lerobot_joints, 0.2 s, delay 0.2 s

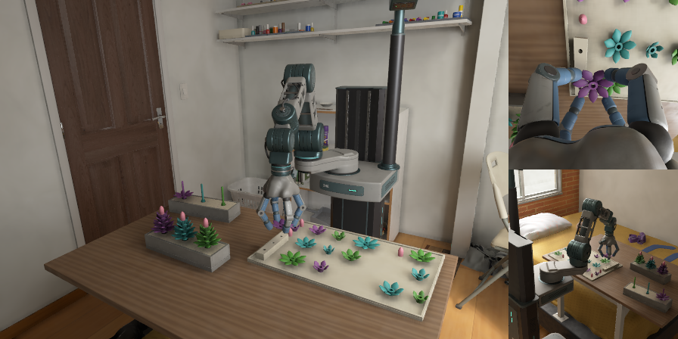R joints 29 -43 22 108 0 47 -36, 579 14 106, 4 1 -100, 64 77 3, 58, tips 0 -39 158, 39 0 158, 0 37 157, -38 0 157. Torso joints 585. Base. Camera 1450 539 601, -78 -55 -30, -57 82 -4
{"j1.pos": 29.1, "j2.pos": -43.3, "j3.pos": 22.1, "j4.pos": 108.2, "j5.pos": 0.0, "j6.pos": 47.2, "j7.pos": -35.9, "grip.pos": 36, "thumb_x.pos": 0.0, "thumb_y.pos": -39.2, "thumb_z.pos": 157.5, "index_x.pos": 38.5, "index_y.pos": 0.0, "index_z.pos": 157.6, "middle_x.pos": 0.0, "middle_y.pos": 37.3, "middle_z.pos": 156.9, "ring_x.pos": -37.5, "ring_y.pos": 0.0, "ring_z.pos": 157.0, "t1.pos": 584.6, "forward.pos": 0.0, "left.pos": 0.0, "turn_left.pos": 0.0}

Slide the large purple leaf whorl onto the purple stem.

{"j1.pos": 38.5, "j2.pos": -40.7, "j3.pos": 18.5, "j4.pos": 110.5, "j5.pos": 0.2, "j6.pos": 49.3, "j7.pos": -45.5, "grip.pos": 34, "thumb_x.pos": 0.0, "thumb_y.pos": -37.9, "thumb_z.pos": 157.3, "index_x.pos": 35.9, "index_y.pos": 0.0, "index_z.pos": 156.8, "middle_x.pos": 0.0, "middle_y.pos": 36.0, "middle_z.pos": 157.5, "ring_x.pos": -36.5, "ring_y.pos": 0.0, "ring_z.pos": 157.5, "t1.pos": 584.1, "forward.pos": 0.0, "left.pos": 0.0, "turn_left.pos": 0.0}
